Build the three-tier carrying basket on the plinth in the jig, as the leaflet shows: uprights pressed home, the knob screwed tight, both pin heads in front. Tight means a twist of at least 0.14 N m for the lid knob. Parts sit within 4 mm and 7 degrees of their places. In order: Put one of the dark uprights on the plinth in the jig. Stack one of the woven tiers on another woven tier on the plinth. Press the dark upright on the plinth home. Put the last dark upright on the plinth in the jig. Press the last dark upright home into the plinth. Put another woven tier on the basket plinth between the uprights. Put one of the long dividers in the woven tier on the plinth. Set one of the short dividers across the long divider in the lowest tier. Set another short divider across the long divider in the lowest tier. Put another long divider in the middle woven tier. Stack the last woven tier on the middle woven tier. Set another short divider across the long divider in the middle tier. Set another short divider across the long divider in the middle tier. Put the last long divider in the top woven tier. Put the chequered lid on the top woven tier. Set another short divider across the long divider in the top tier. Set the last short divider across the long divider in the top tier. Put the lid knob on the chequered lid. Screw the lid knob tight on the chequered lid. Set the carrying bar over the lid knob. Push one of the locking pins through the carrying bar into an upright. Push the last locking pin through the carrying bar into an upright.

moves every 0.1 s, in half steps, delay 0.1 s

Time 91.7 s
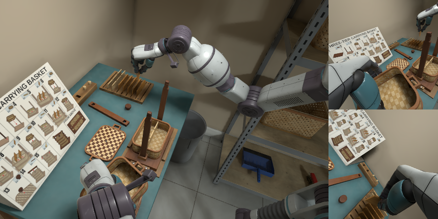C544 R490649460483594529401483498000t521545654i526564655m509555579e623657439 L482652325523594526573500432119t523524647i530383654m506385654e542587193

R490480397498462500500e485500494
R497488394498462498500e487502490
R503492395498462498500e491502491
R510496398498462500500e497504493
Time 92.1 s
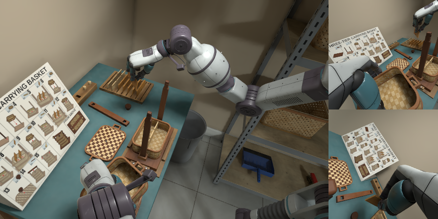C544 R488645438477594523406484471000t521545654i525564655m509556579e620656439 L482652325523594526573500432119t523524647i530383654m506385654e542587193

R520500402498462500500
R527506407498462498500
R534506412498462498500
R544514416498462500500
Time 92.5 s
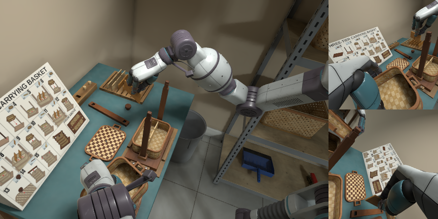C544 R491644418471594517417484446000t521545654i525564655m509556579e620657438 L482652325523594526573500432119t523524647i530383654m506385654e542588193

R551520421498462500500
R556524428498462498500e533510497
R561530433498462498500e537512498
R562538439498466498500e543512499
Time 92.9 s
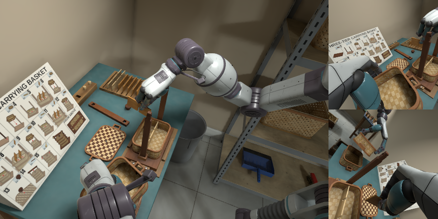C544 R502648401468594508435485426000t521545654i525564655m509556579e626658439 L482652325523594526573500432119t523524647i530383654m506385654e542587193

R557548450496470497500
R542548466498478498500
R526552480498488498500
R514544490498494498500
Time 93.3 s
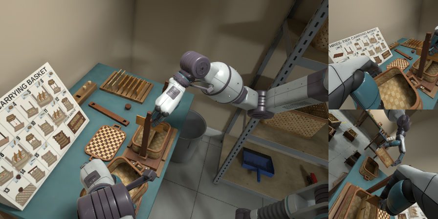C544 R513656390468595501452485414000t521545654i525564655m509556579e635660439 L482652325523594526574501432119t523524647i530383654m506385654e542587193

R505532497
R500518500
hold
R500500500
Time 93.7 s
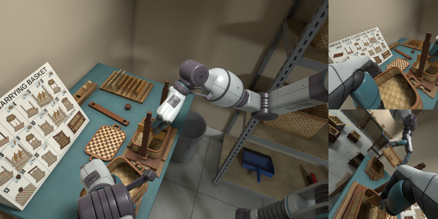C544 R515664389469595500454485412000t521545654i525564655m509556579e639662438 L482652325523594526573500432119t523524647i530383654m506385654e542587193

hold
hold
R498504498504504499500
R497508493508508499500
R499510494506506499500
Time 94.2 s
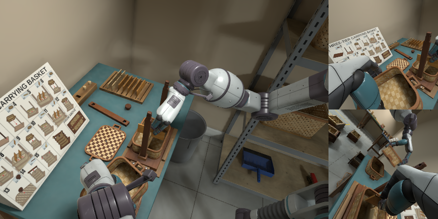C544 R515664389469595501453486413000t521545654i525564655m509556579e639662438 L482652325523594526573500432119t523524647i530383654m506385654e542587193

R500512498
R500514502
R500516502t503513496i500497498
R500514500
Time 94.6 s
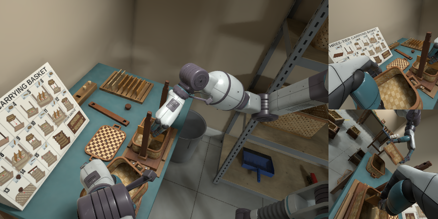C544 R515667388470595504451488414000t521545654i525564655m509556579e639662437 L482652325523594526573500432119t523524647i530383654m506385654e542587193

R500512498
R500510500
R502510500e505506493
hold
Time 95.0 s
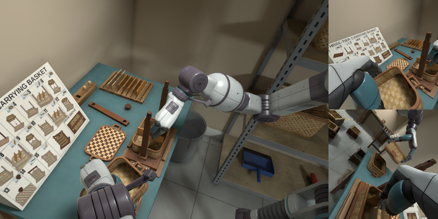C544 R515669388469595504451488414000t522545654i525564655m509556579e640663437 L482652325523594526573500432119t523524647i530383654m506385654e542587193

R500504500
hold
hold
R500506500502500500500
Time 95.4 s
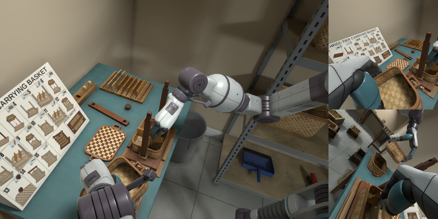C544 R515670388469595504451488414000t522545654i525564655m509556579e640663436 L482652325523594526574500432119t523524647i530383654m506385654e542588193

R500512500
R500514500
R500512500
R500512500
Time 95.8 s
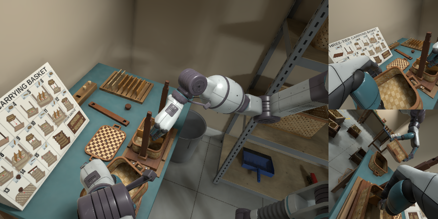C544 R515672388469595505451489414000t522545654i525564655m509556579e641664436 L482652325523594526573500432119t523524647i530383654m506385654e542588193

R500514500
R500518500
R500522500
R500522500
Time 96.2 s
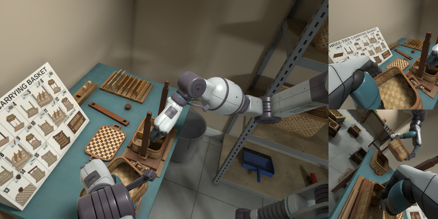C544 R515675388469595505451489414000t522545654i525564655m509556579e642664435 L482652325523594526573500432119t523524647i530383654m506385654e542588193

R500518500
hold
hold
hold
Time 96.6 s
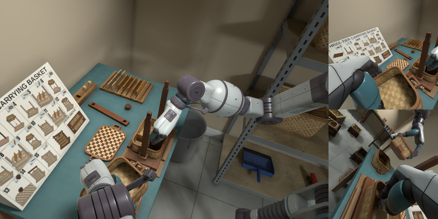C544 R515679388469595505451489414000t522545654i525564655m509556579e644665435 L482652325523594526573500432119t523524647i530383654m506385654e542588193

R500502500t502510497i500498499
Rt501503499i500499500
Rt500499500i500501500
hold
Rt500499500i500501500
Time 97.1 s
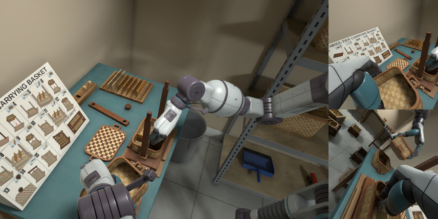C544 R515679388469595505451489414000t521544654i525564655m509556579e644665435 L482652325523594526574500432119t523524647i530383654m506385654e542588193

Ri499503501
Rt501498500i499505502
Rt501495499i498513502m500499504
Rt500493500i498515501m500498508
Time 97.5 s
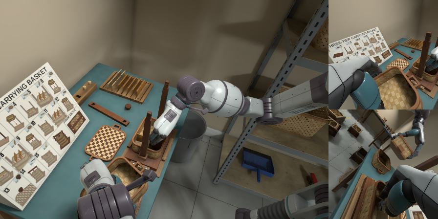C544 R515679388469595505451489414000t521542654i525566655m509556579e644665435 L482652325523594526573500432119t523524647i530383654m506385654e542588193

Rt500497500i499511501m500498509
Rt500501500i500503499m500500509
Ri500497498m500500503
R500498500t500503500m500500503
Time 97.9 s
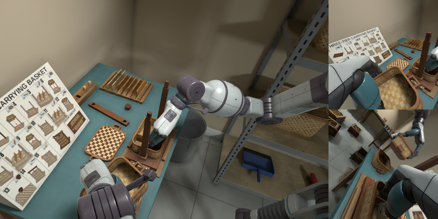C544 R515679388469595505451489414007t522538653i524577656m509554590e644665435 L482652325523594526573500432119t523524647i530383654m506385654e542588193

R500490500t500503500m500500503
R500478500
R502466502e489496502
R506458503500502500500
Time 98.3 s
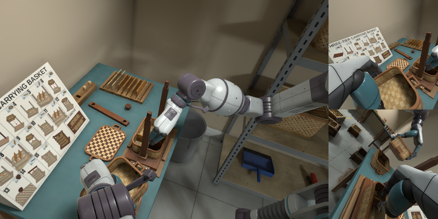C544 R515677388469595505451489414003t522541653i524574655m509554593e643664435 L482652325523594526573500432119t523524647i530383654m506385654e542588193

R519464509500510500500
R534478518500518502500
R548488528500526502500
R555490537500532502500
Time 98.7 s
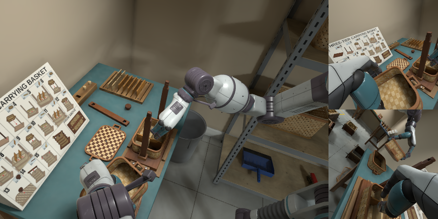C544 R520670391469595508443488418002t522542653i524574655m509554593e646664436 L482652325523594526573500432119t523524647i530383654m506385654e542587193

R555492545498534502500e578510484
R552496555500536502500e578508478
R546500564500538500500e572504479
R541498573500538500500e564502482
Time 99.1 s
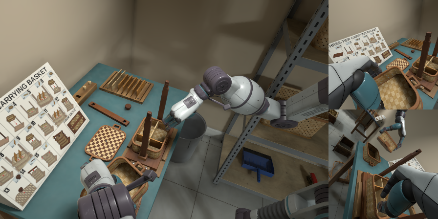C544 R530668400471595513427487433002t522542653i524574655m509554593e662666433 L483652325523594526573500432119t523524647i530383654m506385654e542588193

R533500584500536502500e553502484
R523500593500536502500e541502484
R512498599502536502500e523502485
R503498604502538500500e508504487
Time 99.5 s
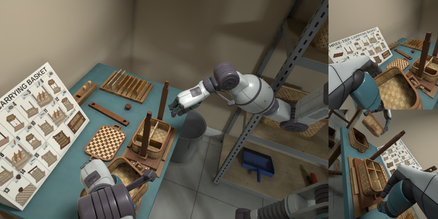C544 R537668421475595520410485459002t522542653i524574655m509554593e674666430 L482652325523594526574501432119t523524647i530383654m506385654e542588193

R493502606500536500500e491506491
R483502607500536500500
R471502603502536502500
R462502599502536502500
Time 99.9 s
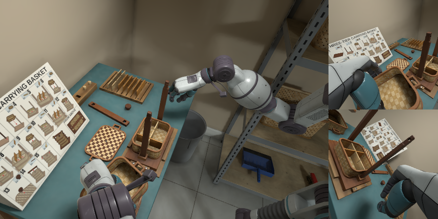C544 R536668443481595526403485484002t522542653i524574655m509554593e674667428 L482652325523594526574500432119t523524647i530383654m506385654e543587193

R449504591502536500500
R436504585502538500500
R421506572502538502500e395514475
R413508563502538502500
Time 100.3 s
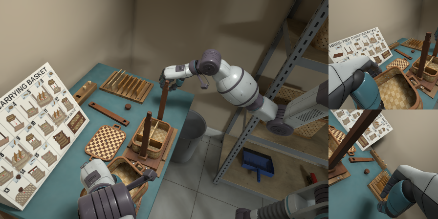C544 R526669461487595529402484507002t522542653i524574655m509554593e659669427 L483652325523594526574500432119t523524647i530383654m506385654e542587193

R407510552502536502500
R406510542502534502500
R412512530502530502500
R424514520502524502500
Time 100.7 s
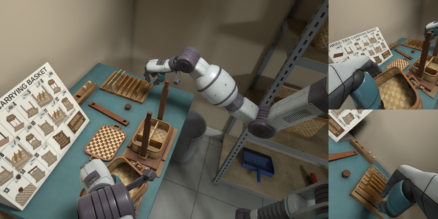C544 R506671473495595531408483536002t522542653i524574655m509554593e636670421 L482652325523594526573500432119t523524647i530383654m506385654e542587193

R444520511502516500500
R463524506502510500500
R480524501
R492518499
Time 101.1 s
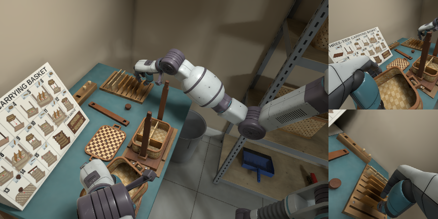C544 R496675476498595532412483545002t522542653i524574655m509554593e622668417 L482652325523594526573500432119t523524647i530383654m506385654e542587193

hold
R500504500
hold
hold
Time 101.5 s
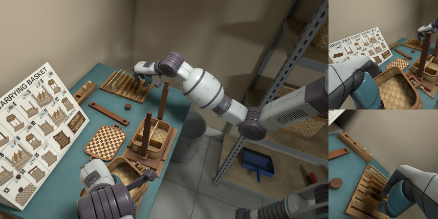C544 R495678476498595532413483545002t522542653i524574655m509554593e622668416 L482652325523594526573500432119t523524647i530383654m506385654e542587193

R498508500
R498518500
R498532500500502502500
R498536500
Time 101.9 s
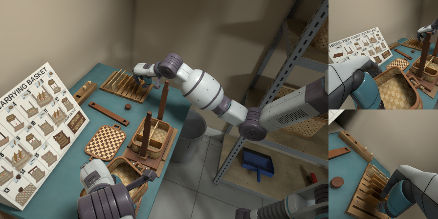C544 R495680476498595532413482545002t522542653i524574655m509554593e623669416 L482652325523594526573500432119t523524647i530383654m506385654e542587193

R496532499
R496520501
R496510501
hold
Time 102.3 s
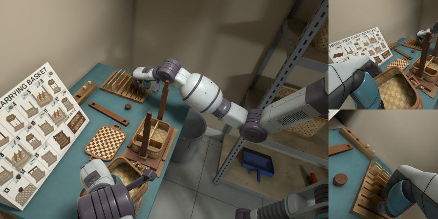C544 R494686476497595532413482546002t522542653i524574655m509554593e623669414 L482652325523594526573500432119t523524647i530383654m506385654e542587193

hold
Ri500501500
Rt500501500i500499500
Rt500505500i501496500
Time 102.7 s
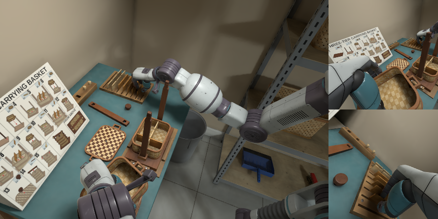C544 R494686476497595532413482546002t522542653i524574655m509554593e623669414 L482652325523594526573500432119t523524647i530383654m506385654e542587193

hold
Rt499505500i500496500
Rt499505500i500496500
Rt500505500i500496501
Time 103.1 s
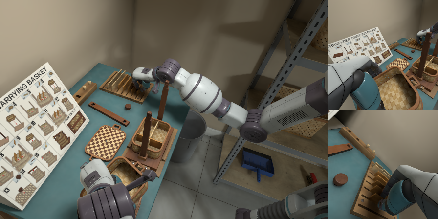C544 R494686476497595532413482546000t521547654i524570655m509554593e623669414 L482652325523594526573500432119t523524647i530383654m506385654e542587193

Rt500502499i500498499
Rt501505498i501495498m500500498
Rt501508496i501492496m500499496
Rt501509497i501491497
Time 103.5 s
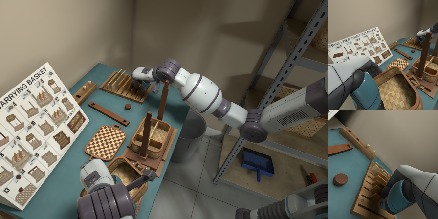C544 R494686476497595532413482546000t521548653i524569655m509554593e623669414 L482652325523594526573500432119t523524647i530383654m506385654e542587193

R500498500t501509497m500500496
R500490500m500500496
R500478500m500500496
R500460500500498500500m500500496
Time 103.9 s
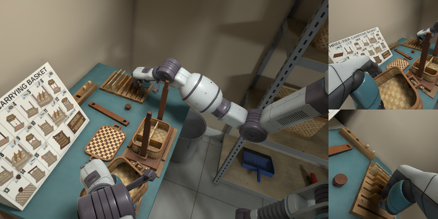C544 R494686476497595532413482546000t521549653i525568655m509554587e623669414 L482652325523594526573500432119t523524647i530383654m506385654e542587193

R498446500500496500500
R491434494500490500500m500500496
R483428491500480500500
R479422480500470498500m500501497
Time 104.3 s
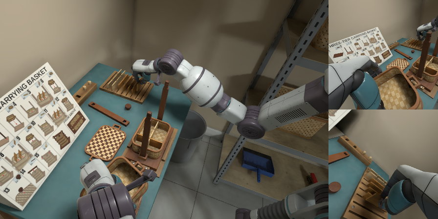C544 R493673475495595532411482541000t521549653i525568655m509554582e621668417 L482652325523594526573500432119t523524647i530383654m506385654e542587193

R478420470500464498500
R480424458500462500500
R484434447498462500500m500501498
R488444433498462500500
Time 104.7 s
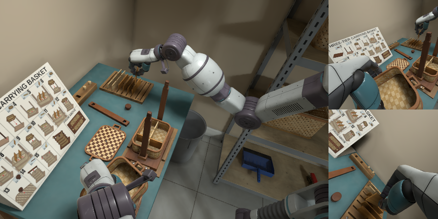C544 R488657468488594531403482516000t521549653i525568655m509555580e618663426 L482652325523594526573500432119t523524647i530383654m506385654e542587193

R492452422498460500500
R498460411498460500500
R504468399498460500500
R511476392498462500500e501504494
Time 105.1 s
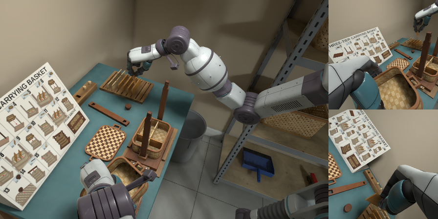C544 R487647450480594526402482488000t521549653i525568655m509556578e617660431 L482652325523594526573500432119t523524647i530383654m506385654e542587193

R516482391498464498500e502506490
R519488392498464498500e504506490
R523492392498462498500e505506493
R529498393498462500500
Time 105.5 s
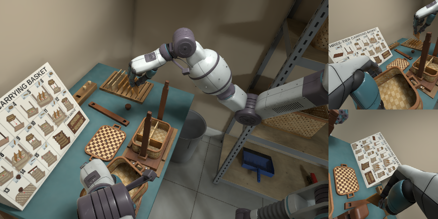C544 R491643427474594521409483463000t521549653i525568655m509556578e618661429 L482652325523594526573500432119t523524647i530383654m506385654e542587193

R535498396498462500500
R541500407498460498500
R547504422498460498500
R554508442498460498500e529504509
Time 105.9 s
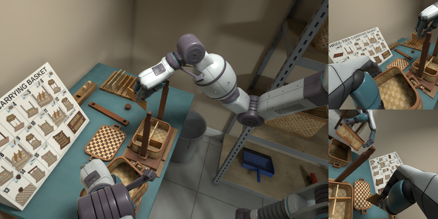C544 R499643406469594513423484439000t521549653i525568655m509556578e621662429 L482652325523594526573500432119t523524647i530383654m506385654e542587193

R559512461498460498500e536504514
R562520482498462498500
R563532496498466498500
R555548509498472498500
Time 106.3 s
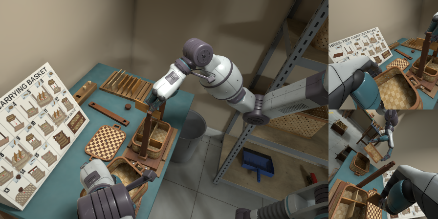C544 R511646399467594505443484420000t521549653i525568655m509556578e628663432 L482652325523594526573500432119t523524647i530383654m506385654e542587193

R541562513498478498500
R525564510498486498500e547510497
R511558506
R504544501t502508498
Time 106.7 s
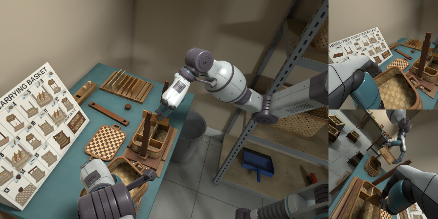C544 R519657401468595500454484413000t521549653i525568655m509556578e640664435 L483652325523594526574500432119t523524647i530383654m506385654e542587193

R502528500
R502514500
hold
hold
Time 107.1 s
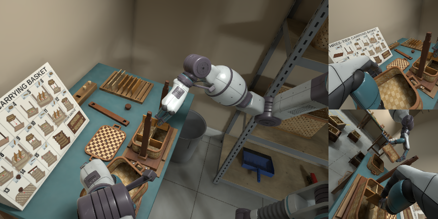C544 R519663401468595500454484413000t521549653i525568655m509556578e644665434 L482652325523594526573500432119t523524647i530383654m506385654e542587193

R500506500
R502512500502500502500
R502514500
R500512500
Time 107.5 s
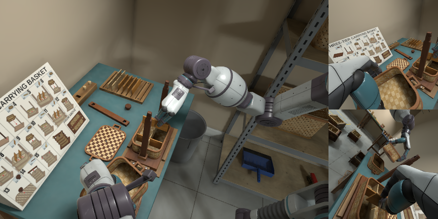C544 R519665401467595500454484413000t521549653i525568655m509556578e645665434 L482652325523594526573500432119t523524647i530383654m506385654e542587193

R500514500
R500516500
R500514500
R500510500
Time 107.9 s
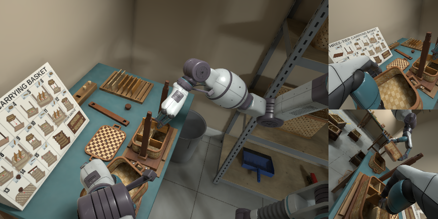C544 R519668401467594500454484413000t521549653i525568655m509556578e646665433 L482652325523594526573500432119t523524647i530383654m506385654e542587193

R500510500
R500510500
R500506500
R500502500
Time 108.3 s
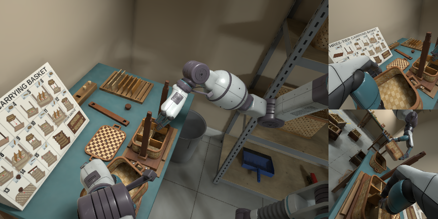C544 R519670401467594500454484413000t522549653i525568655m509556578e647666433 L482652325523594526573500432119t523524647i530383654m506385654e542587193

hold
hold
R500506500
R500510500498500500500e504506490
R500514500
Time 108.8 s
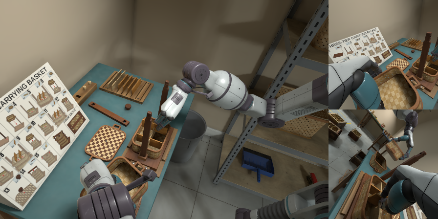C544 R519671401467594500454484413000t522549653i525568655m509556578e647666433 L482652325523594526573500432119t523524647i530383654m506385654e542587193

R500514500498500500500
R500514500
R500514500
R500518500
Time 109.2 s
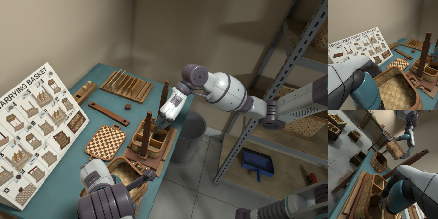C544 R519674401467595499454483413000t522549653i525568655m509556578e648667431 L482652325523594526573500432119t523524647i530383654m506385654e542587193

R500522500
R500522500
R500516500
R500510500
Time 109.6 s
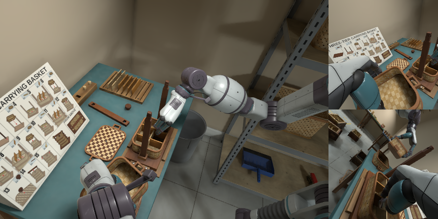C544 R519678401467595499454483413000t522549653i525568655m509556578e650667430 L482652325523594526574500432119t523524647i530383654m506385654e542587193

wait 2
Rt501506498i501493498
Rt500502499i500498499
Rt500499500i500501500
hold
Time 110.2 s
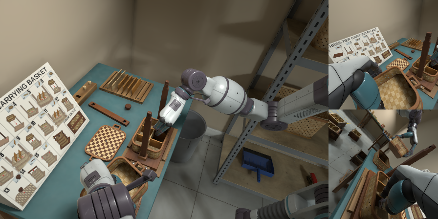C544 R519679401467595499454483413000t521548653i525568655m509556578e650667430 L482652325523594526573500432119t523524647i530383654m506385654e542587193

Rt500499500i500501500
Ri500501500
Rt500497500i499503500
Rt500495500i499505500m500499503
Rm500499505
Rm500499510
